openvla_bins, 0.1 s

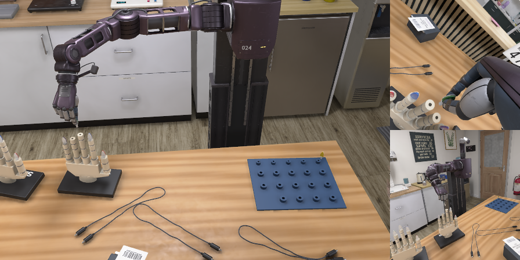R -373 -29 1192, 0 77 64, -3 64 -77, 0, tips 14 31 104, 14 44 105, 6 37 55, -8 35 50, -18 34 45. Base. Camera 1877, 0 -77 -63

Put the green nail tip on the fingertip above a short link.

127 128 129 128 130 128 2 128 128 128 128 128 128 128 128 128 128 128 128 128 128 128 128 128 128
